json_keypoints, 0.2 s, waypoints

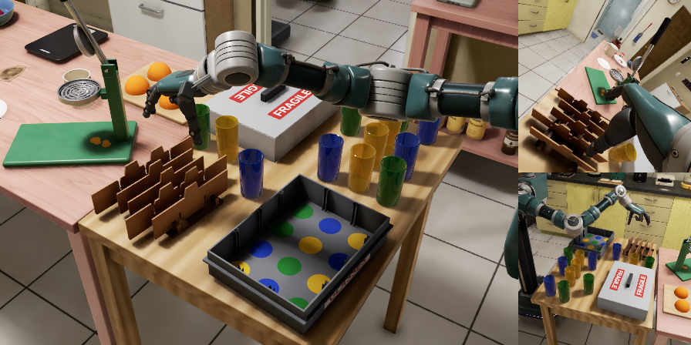R 723 27 213, 19 2 -98, 98 -7 19, 96, tips 15 -12 123, 24 105 124, 6 106 125, -10 40 66, -22 39 60. Camera 130 726 832, 39 -67 -63, -87 -50 0
{"arm": {"points": [700.1, 24.4, 330.6, 666.4, 31.0, 201.9, 780.0, 22.7, 223.9], "thumb": [15.1, -12.3, 123.0], "index": [23.7, 105.4, 124.3], "middle": [6.1, 106.3, 125.3], "ring": [-10.3, 39.8, 66.3], "little": [-21.6, 38.9, 60.3]}}

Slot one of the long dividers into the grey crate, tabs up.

{"arm": {"points": [705.1, 5.8, 309.3, 662.0, 14.9, 183.5, 775.7, -4.0, 196.7], "thumb": [14.9, -12.0, 123.1], "middle": [5.4, 106.3, 125.3], "ring": [-10.4, 39.9, 67.0], "little": [-21.4, 38.8, 60.5]}}
